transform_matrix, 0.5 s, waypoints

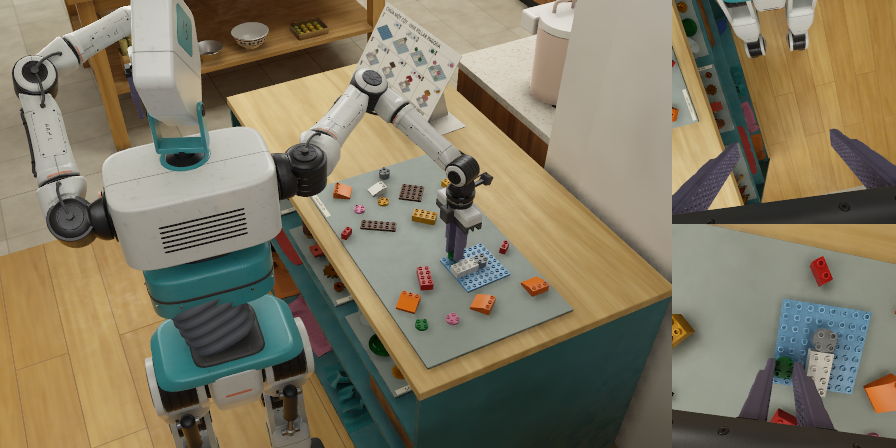R 36 -612 841, 0 0 -100, -99 -15 0, 24. L 440 -6 1171, 0 0 -100, 0 100 0, 128. Base. Camera -1179 69 2165, 71 -22 -67, -32 -95 -3
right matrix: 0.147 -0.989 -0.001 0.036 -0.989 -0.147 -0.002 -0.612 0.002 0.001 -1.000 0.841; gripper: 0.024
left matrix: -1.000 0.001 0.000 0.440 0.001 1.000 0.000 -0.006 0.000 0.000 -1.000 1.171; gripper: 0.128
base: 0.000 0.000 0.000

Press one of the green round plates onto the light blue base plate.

right matrix: 0.142 -0.990 -0.003 0.036 -0.990 -0.142 -0.002 -0.612 0.002 0.003 -1.000 0.828; gripper: 0.000
left matrix: -1.000 0.000 0.000 0.440 0.000 1.000 0.000 -0.007 0.000 0.000 -1.000 1.171
